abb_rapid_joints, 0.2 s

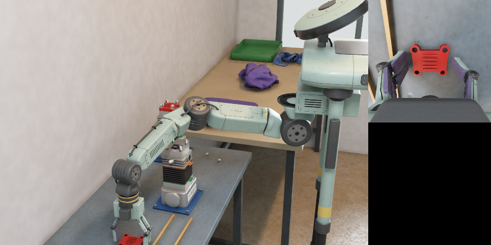R joints -12 103 -111 65 113 -74 -18, 704 444 17, 0 5 -100, 100 0 0, 92. Torso joints 602. Base. Camera 188 1638 992, 24 -88 -40, -97 -25 -3
MoveAbsJ [-11.9,103.3,-111.3,65.2,112.6,-74.3,-18.4], vmax, fine, tool0;
g_MoveTo 91.8;
Set_torso [602.5];
Set_base [0.0,0.0,0.0];

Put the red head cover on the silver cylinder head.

MoveAbsJ [-11.8,103.3,-111.3,65.3,112.6,-74.3,-18.4], vmax, fine, tool0;
g_MoveTo 59.8;
